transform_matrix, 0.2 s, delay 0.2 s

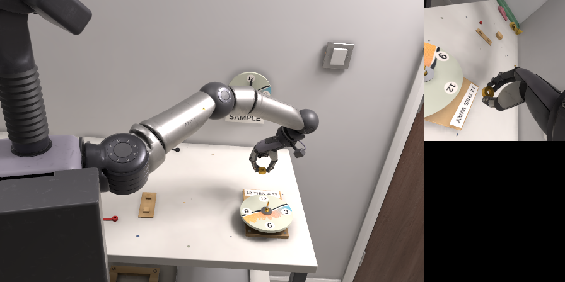R 298 -572 109, 0 0 -100, 47 88 0, 19, tips 12 23 104, 20 54 106, 5 54 105, -8 36 47. Base. Camera -613 -147 830, 81 -23 -54, -24 -97 6
matrix: -0.883 0.469 0.000 0.298 0.469 0.883 -0.001 -0.572 -0.001 -0.001 -1.000 0.109; gripper: 0.019; thumb: 0.012 0.023 0.104; index: 0.020 0.054 0.106; middle: 0.005 0.054 0.105; ring: -0.008 0.036 0.047
base: 0.000 0.000 0.000

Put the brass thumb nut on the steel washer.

matrix: -0.993 0.118 -0.003 0.256 0.118 0.993 0.007 -0.565 0.003 0.006 -1.000 0.116; gripper: 0.004; thumb: 0.013 0.034 0.101; index: 0.019 0.047 0.104; middle: 0.005 0.049 0.103
